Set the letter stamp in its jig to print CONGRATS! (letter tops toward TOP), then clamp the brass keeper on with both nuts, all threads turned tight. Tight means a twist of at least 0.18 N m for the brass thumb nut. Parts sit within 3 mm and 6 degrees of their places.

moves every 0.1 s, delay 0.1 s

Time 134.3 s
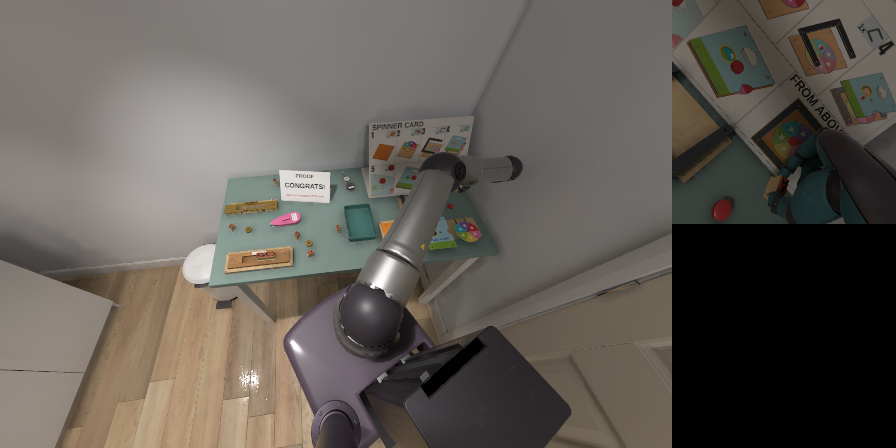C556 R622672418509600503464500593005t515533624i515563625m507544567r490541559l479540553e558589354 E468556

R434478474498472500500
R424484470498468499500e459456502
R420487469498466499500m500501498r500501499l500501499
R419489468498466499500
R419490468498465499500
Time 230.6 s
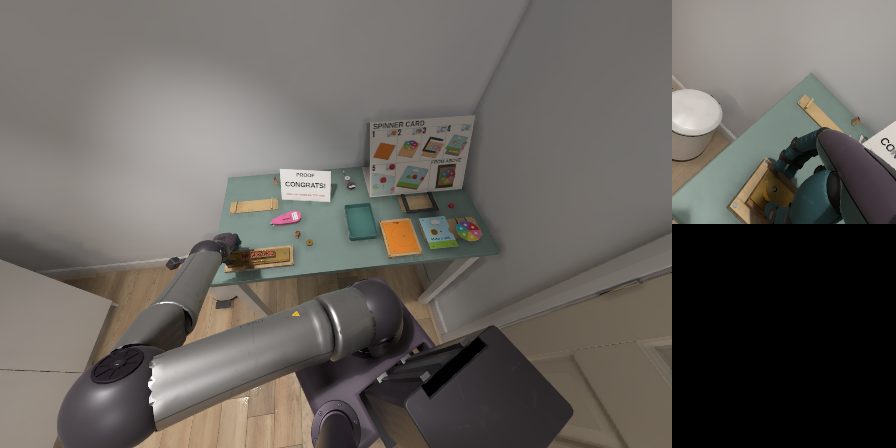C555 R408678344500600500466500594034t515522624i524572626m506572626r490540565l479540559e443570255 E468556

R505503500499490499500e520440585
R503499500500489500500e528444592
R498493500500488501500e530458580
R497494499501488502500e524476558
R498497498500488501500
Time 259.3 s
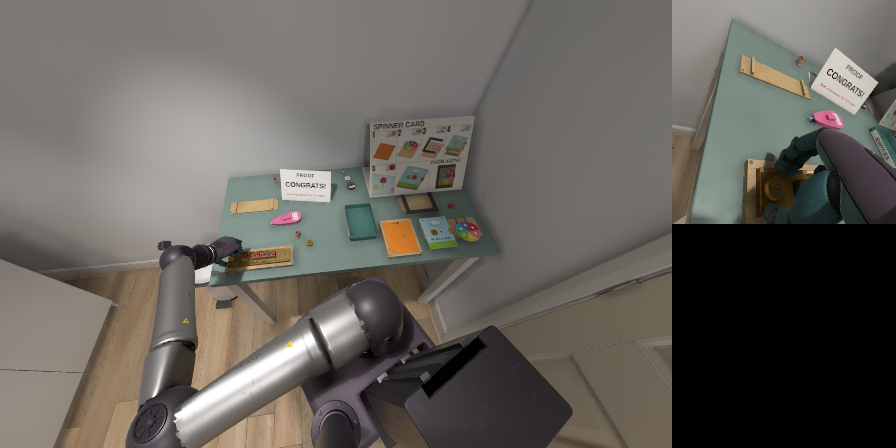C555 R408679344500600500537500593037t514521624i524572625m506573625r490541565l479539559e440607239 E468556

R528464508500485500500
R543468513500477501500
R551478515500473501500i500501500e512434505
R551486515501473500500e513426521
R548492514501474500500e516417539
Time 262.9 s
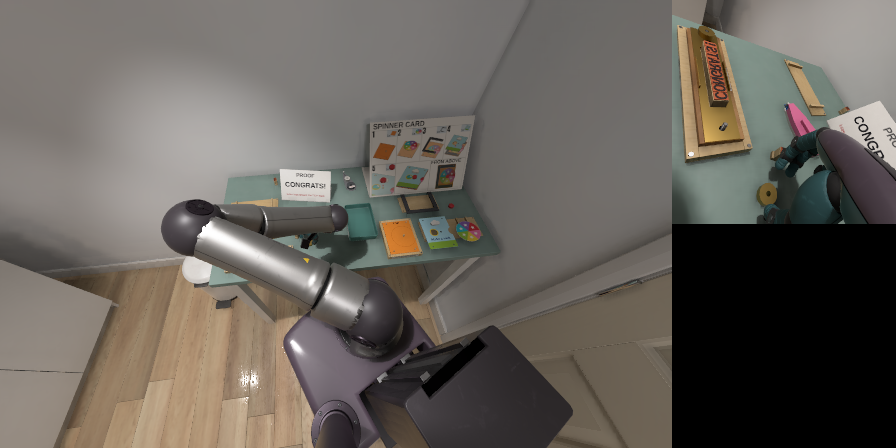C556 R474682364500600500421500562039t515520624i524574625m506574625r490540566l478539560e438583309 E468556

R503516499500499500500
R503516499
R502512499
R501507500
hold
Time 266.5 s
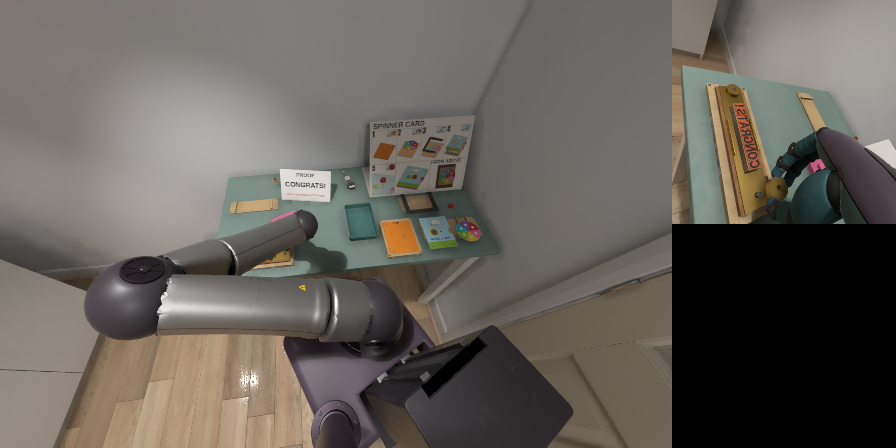C555 R454671350500600500421500562017t515528624i524561626m506560625r490542556l478541551e438570276 E468556

R501502500
hold
hold
hold
R501504500
R501509500
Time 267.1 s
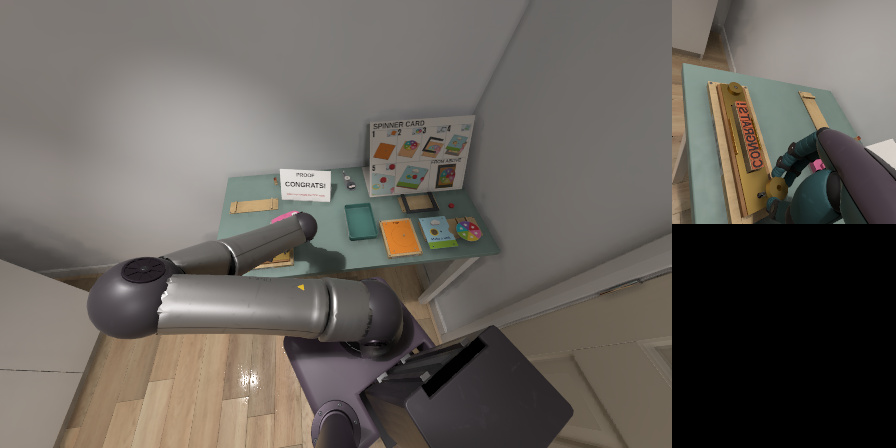C555 R453672350500600500421500562017t515528624i524561626m506560625r490542556l478541551e438570276 E468556

R502514500
R502515500
R501513500
R501510500501500500500
R501508500
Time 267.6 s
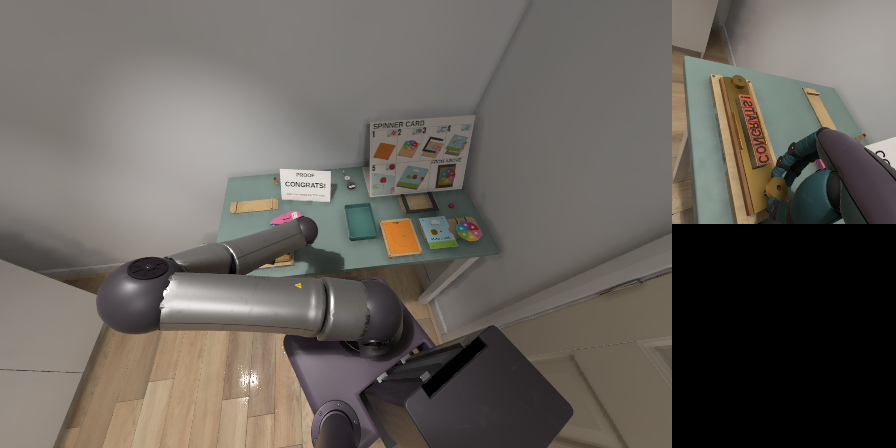C555 R454677350500600500421500562017t515528624i524561626m506560625r490542556l478541551e436575278 E468556

R502507500
R502506500
R501505500
hold
Rr500501500
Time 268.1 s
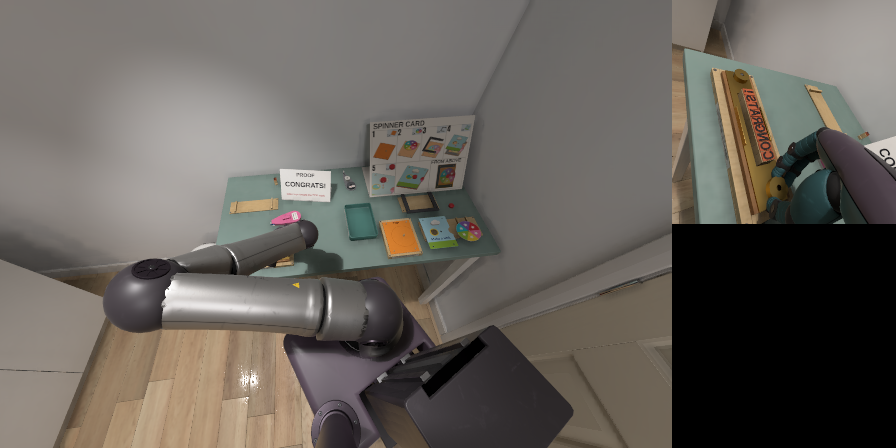C555 R454681350500600501421500562017t515528624i524561626m506559625r490542556l478541551e434578279 E468556

Rt501516495m500493497
Rt501518495i499492497
Ri499491497m499492497
R501501500500504500500t501520494i498490497m499491496
R501501500500524500500t502522493m499490496
R502501500500547500500m500491496
R502500499500564500500e521469452
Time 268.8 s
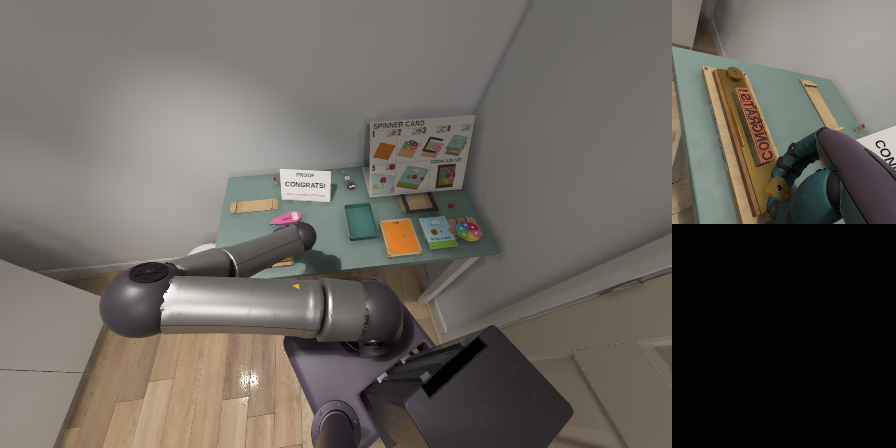C555 R453681350500600500437500578016t515528624i524560626m506558625r490543556l478541551e436575274 E468556

R503501498500570500500e523466462
R503501498500569500500i498490496
R502501499501565500500e528449531
R502501500501565500500
R501500499501568499500e528462584
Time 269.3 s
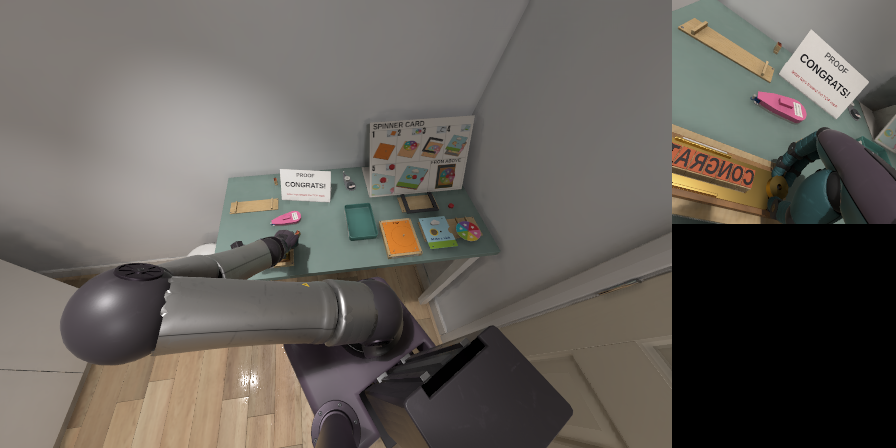C555 R454681350499600500530500595016t514528624i524560625m506558625r490543556l478541551e447556275 E468556

R501500499500572499500e527477595
R501500499499573500500e527492600
R500500499499574500500e529505597
R500500499499574500500e534513595
R500500499499574500500e542519593
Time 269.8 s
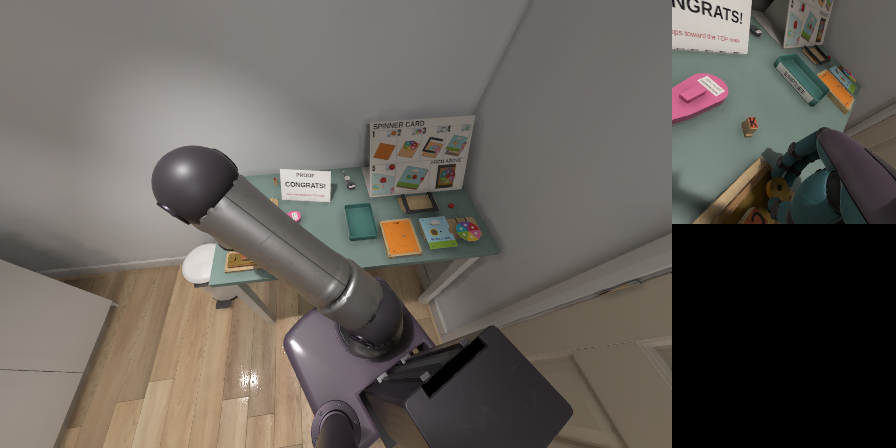C555 R454681349500600501595500530016t514528624i524560625m506559625r490543556l478541551e456551306 E468556

R500500499499574501500e552522589
R500500500500574501500t505522493e562525583
R501500500500575501500e573527575
R501500500500575501500e582527565
R501500501499575501500e591527555
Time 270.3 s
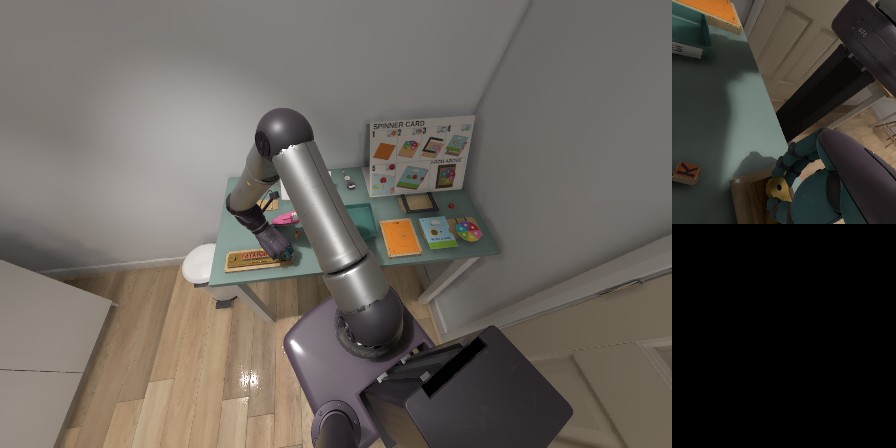C556 R454681349500600501563501422016t515528624i524560625m506558625r490543556l478541551e485561347 E468556

R501500501499574501500e596527543
R501500501499574501500e597524530
R502500501500574501500e597522517
R502500501500575501500e597522506
R502500501500562501500t502512497i499495499m500495498e581519499
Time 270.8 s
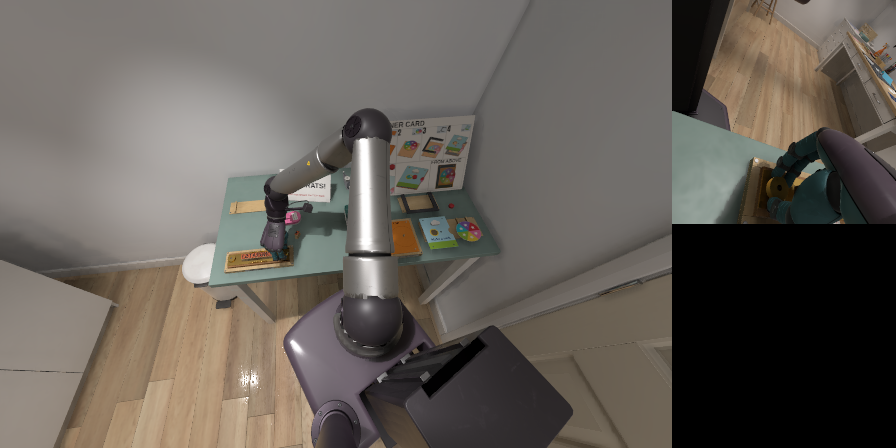C556 R453681349501600501471501404016t514528624i524560625m506559625r490543556l478541551e516569358 E468556

R502499501499539501500t501500500i500499500m500499500e553517498
Rt501497500i500502500m500501500
Rt501495500i500504499m500503499
Rt501492500i500510499m500511499r500499502l500499501
R501500499t501495500i500510500m500512500r500498504l501497503
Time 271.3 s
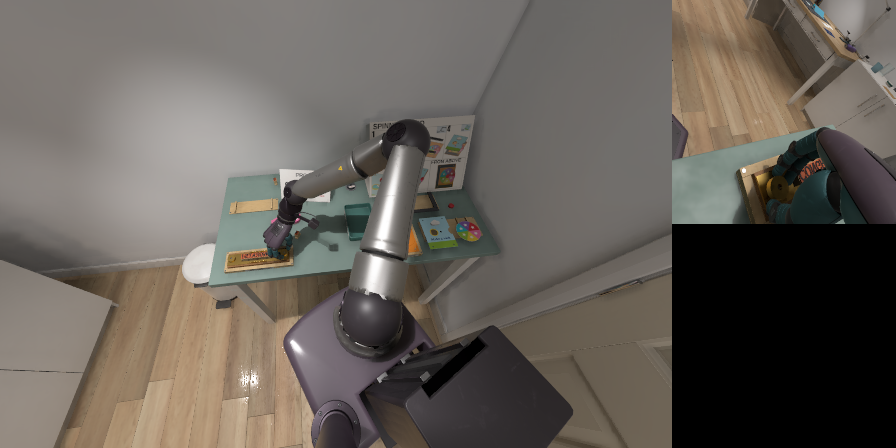C556 R453681349500600500432500427027t514523624i524566625m507564625r490543556l478541551e537575358 E468556

Rt500499500i500506500m500511500r500499503l501498505
Rr500499506
Rl500500502
Rt500501500m499501501r500499505l500501503e504505501
Rm499500501r500500502
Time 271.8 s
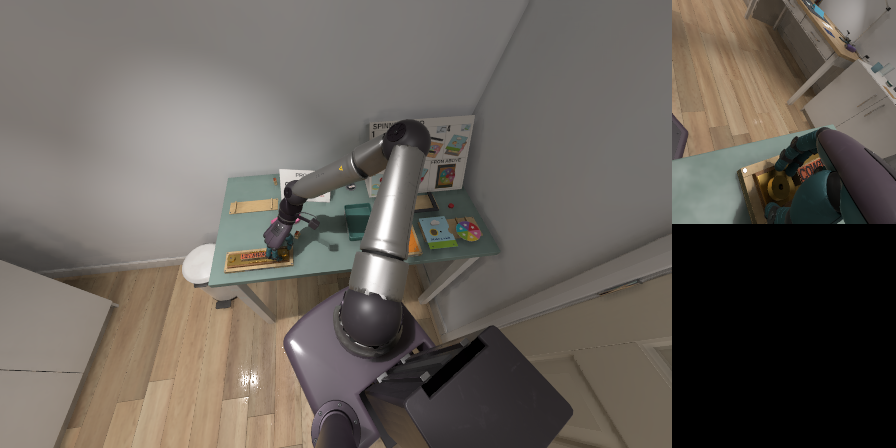C556 R453681349500600500432500427036t515522624i524571625m507574625r490540564l478539556e537575358 E468556

Rm499499501r500500502l500500503
hold
Rm500499500
Rm500498500
hold
R500497499500487500500e502516506
R502493499501464500500e495535514
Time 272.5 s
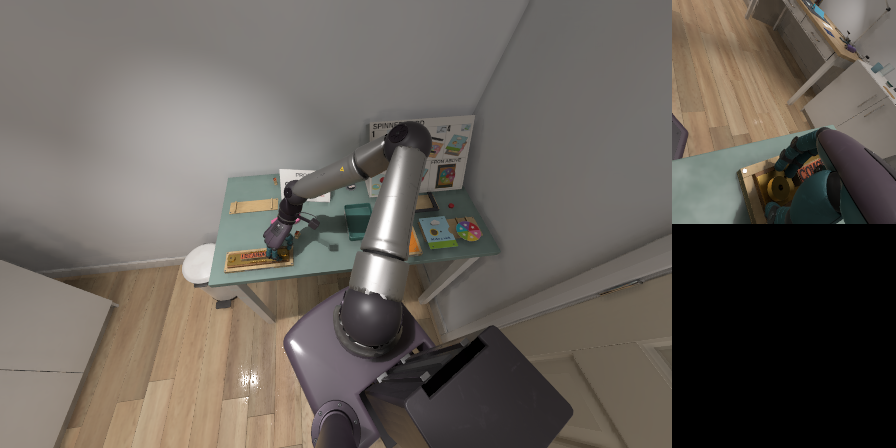C556 R453681349500600500434500425034t515522624i524571625m506572625r490540566l478539559e538577359 E468556

R502490500501442500500m500499500e479537518
R503490501501431500500
R501492501500427499500
R500495499500426499500
R499498499500426498500
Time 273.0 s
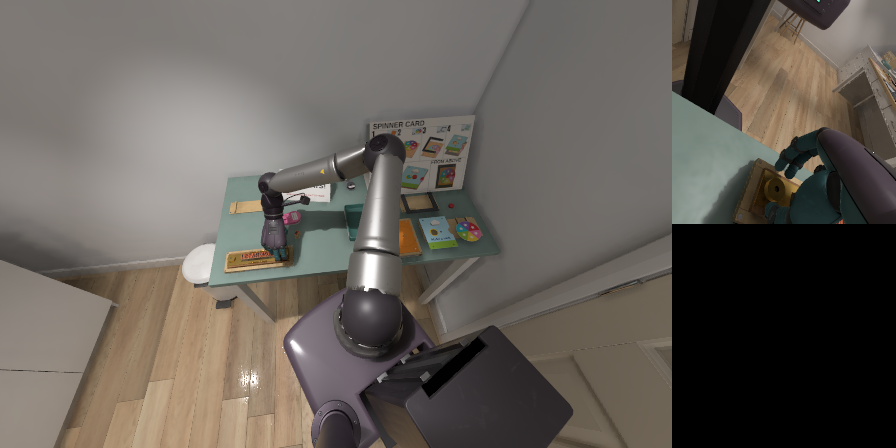C556 R454678349499600501523501403034t515522624i524572625m506571625r490540566l478539559e523588365 E468556

R500499499500426499500e440494498
R500499499500426499500
R500499499501426499500
R500499499501426499500
R500499499501426499500e474485491
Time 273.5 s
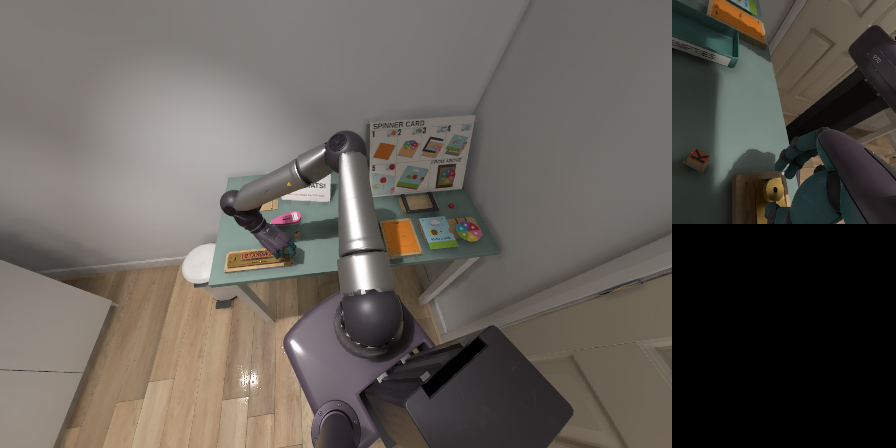C556 R454677349499600500597501475034t515522624i524572625m506571625r490540566l478539559e503584363 E468556

R501499499501425499500
R501499499501425499500
R501499499501426499500e504478493
R501499499501426499500
R501499499500426499500
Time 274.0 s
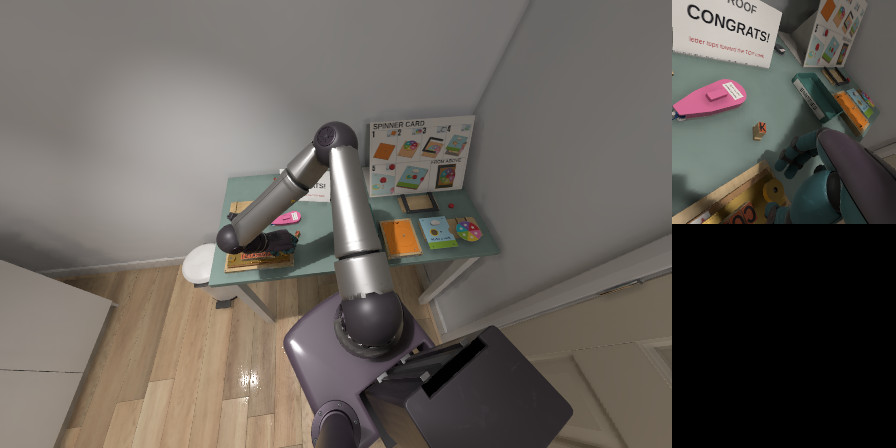C556 R453678350500600500567500575034t515522624i524572625m506571625r490540566l478539559e501576360 E468556

R502499499500426500500e537473492
R502500498500427500500
R502502498500427500500e558477490
R502505498500426500500
R502509498500426501500
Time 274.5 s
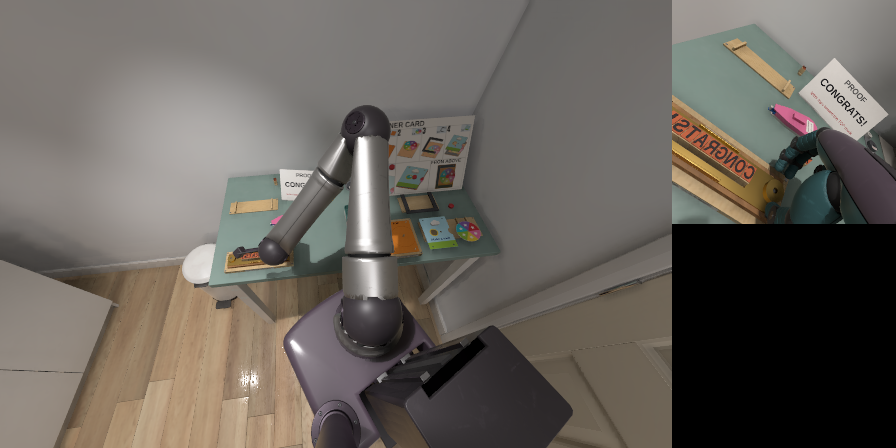C556 R453678350501600500475500597034t515522624i524572625m506571625r490540566l478539559e514567357 E468556

R503509497500439501500t500504500i500496500m500495500e549491488
R504506498500462501500e531497493
Rt500504500m500495500e515500497
R501500499t500504500i500497500m500495499
Rt500504500i500497500m500495500
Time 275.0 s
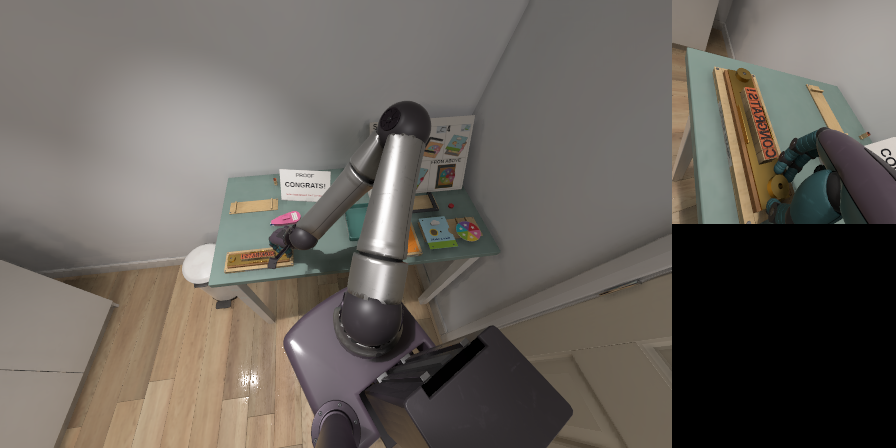C556 R453681349500600501421500561025t515526624i524568625m506566625r490540566l478539559e532563353 E468556

Rt500504500i500497500m500495500
Rt500499500i500497500m500501500
Ri500496500m500501499
hold
Rt501508498i499498499m500495498r500500499l501500500
Rt502516496i499495498m500491497r500500497l501500497
Rt502518495i499493498m500490497
Rt501514496i499494498m500492497r500500497
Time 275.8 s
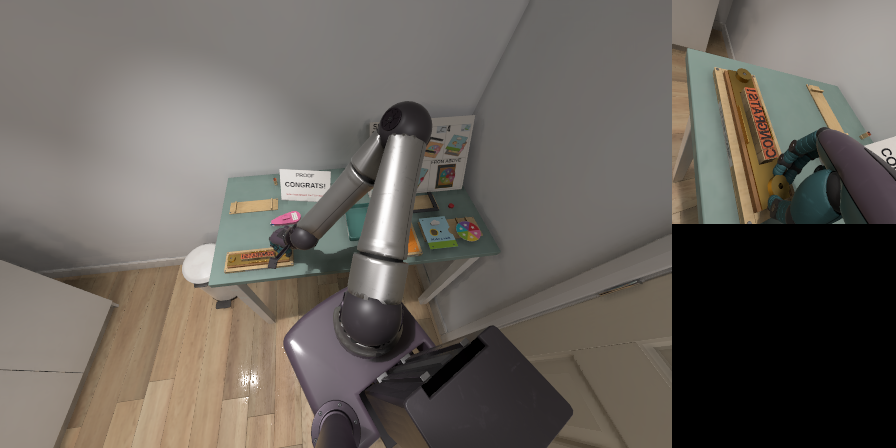C556 R453681349500600500421500561018t515530624i524564625m506563625r490540564l479539558e532563353 E468556

Rr500500497l501501498
Rm499492497l501501498
Rt502514496i499494498r500500497l501501498
Rt502515496r500500497l500500498
Ri499493498l500500498
Rt502516495m500491497r500501497l500500498
Rl500501498
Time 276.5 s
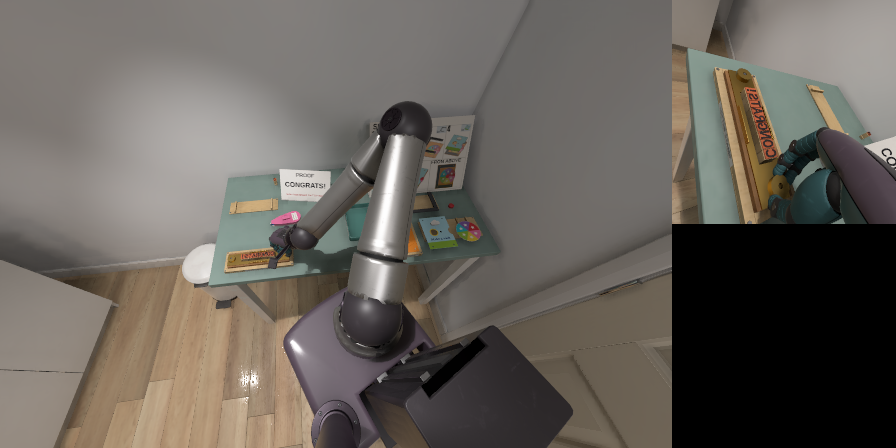C556 R453681349500600500421500561017t515530624i524564625m506562625r490540559l479540553e532563353 E468556

R500500500500513500500t502517495
R499500500500536500500r500501499e475515514
R499501500500558500500i499492498l500501499
R499501500500570500500t502520494m499490496r499501499e442531521
R500501500501573499500t503520493r499501499
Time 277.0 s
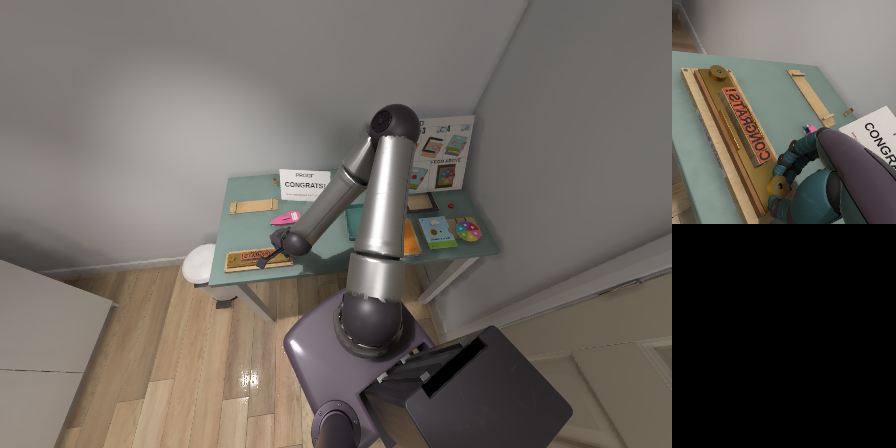C556 R453681350499600500445500584017t515530624i524563625m506562625r490542557l478541551e526567356 E468556

R500500500501574499500t503521493e442535514
R501500500501574499500r500501500
R501501500500574499500
R501501500500574499500e473531507
R501500500500574500500
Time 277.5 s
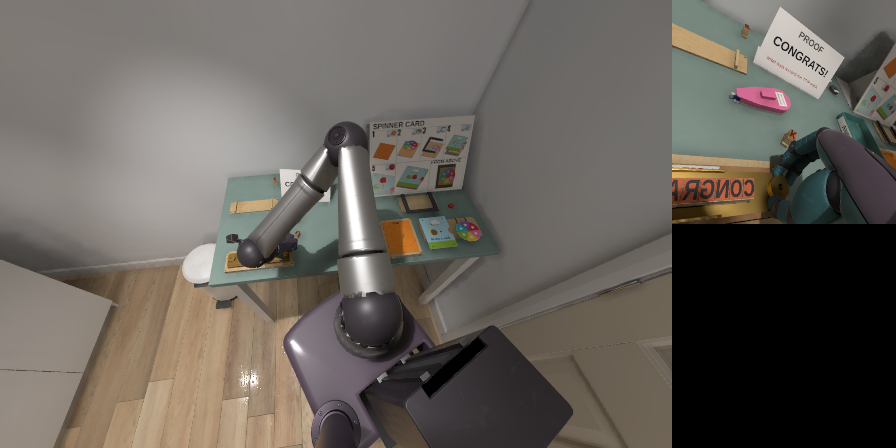C555 R453681350499600500557500582017t514530624i524562625m505561625r490543556l478542551e502582363 E468556

R501501500500574500500e489517503
R501501500500574500500
R501500500500575500500
R502500500499575500500
R502501501499575500500
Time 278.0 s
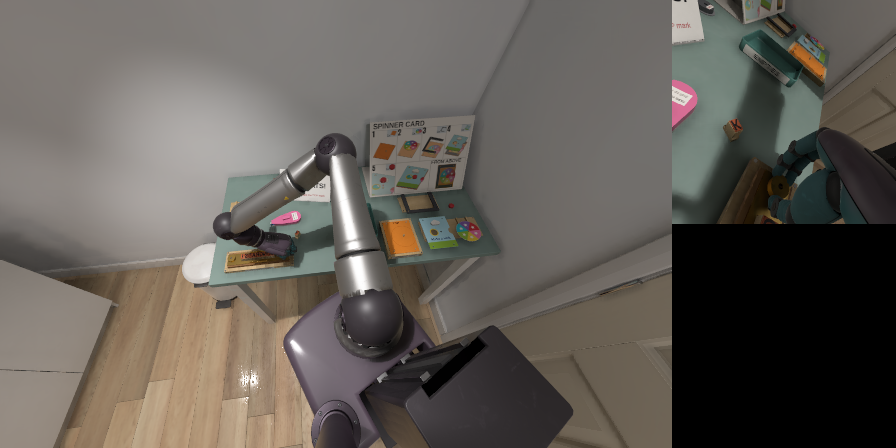C556 R453681349500600501599500487017t514530624i524562625m505561625r490543556l478542551e502588364 E468556

R502501500499574500500e540512507
R502501500500574501500e550513506
R502500500500574501500
R502500500500575501500
R502501500499575501500
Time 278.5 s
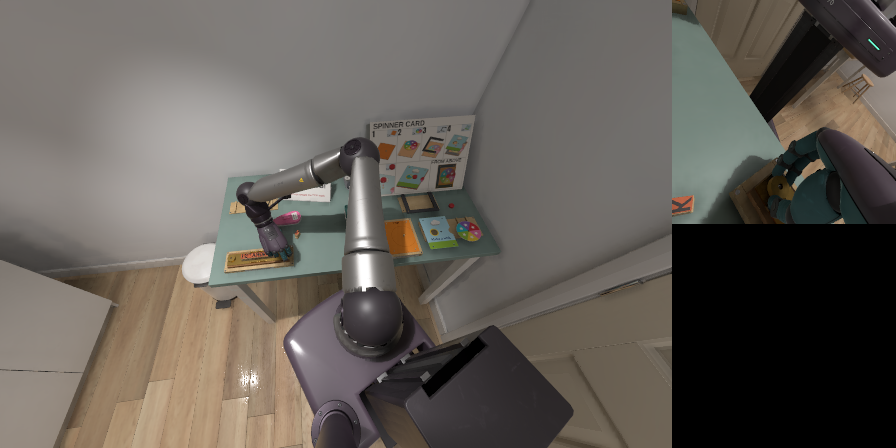C556 R453681349500600501535501406017t514530624i524562625m505561625r490543556l478542551e522592366 E468556

R502501500499575501500e566490487
R502501499500574501500
R502500499500561501500t501511497i499496499m500495498
R502500499500538501500t501500500i500499500m500499500
R501500500499517501500t500498500i500502500m500502500
